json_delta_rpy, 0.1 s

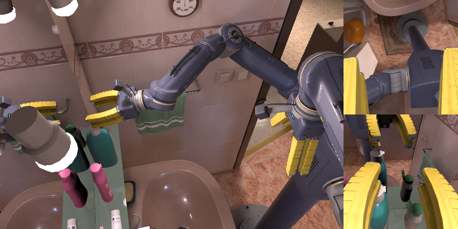R 862 -31 253, 96 3 -27, 3 -100 0, 60. L 324 170 350, 0 0 -100, 3 -100 0, 110. Camera 608 542 943, 0 -63 -78, -100 1 0

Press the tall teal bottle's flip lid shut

{"right": {"position": {"x": -10.5, "y": -3.9, "z": -4.1}, "rotation": {"roll": -0.2, "pitch": 0.0, "yaw": 1.0}, "grip": 0.54}}
